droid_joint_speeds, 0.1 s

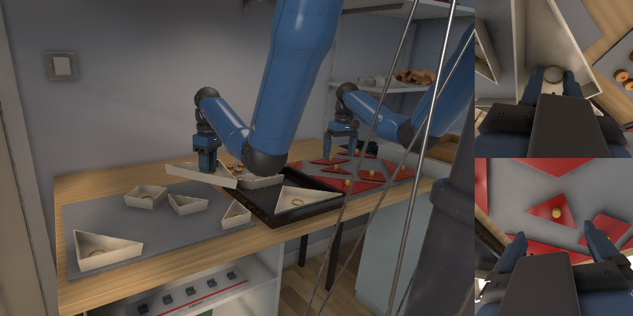R joints -2 18 91 0 -109 2, 540 -199 86, 0 0 -100, 0 -100 0, 94. L joints 12 12 97 0 -109 37, 496 304 77, 0 0 -100, 76 -65 0, 35. Torso joints 734. Base. Camera -385 472 438, 90 -27 -33, -28 -96 3

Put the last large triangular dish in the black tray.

[-0.01, 0.00, -0.01, 0.00, 0.00, 0.00, 0.00, -0.54, -0.52, 0.64, -0.02, -0.07, -0.37, 0.75, 0.000, 0.000, 0.000, 0.00]
